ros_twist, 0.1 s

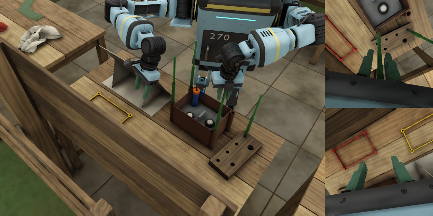R 495 -350 394, 21 -23 -95, -71 -70 1, 53. L 459 -18 384, 0 1 -100, -22 98 1, 24. Base. Camera 1245 -132 1195, -64 -11 -76, -17 99 0

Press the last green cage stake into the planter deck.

right_twist: {linear: {x: 0.000, y: 0.000, z: 0.000}, angular: {x: 0.00, y: 0.00, z: 0.00}}
right_gripper: {position: 0.053}
left_twist: {linear: {x: 0.005, y: 0.000, z: 0.173}, angular: {x: 0.00, y: 0.00, z: 0.00}}
left_gripper: {position: 0.030}
cmd_vel: {linear: {x: 0.000, y: 0.000}, angular: {z: 0.00}}
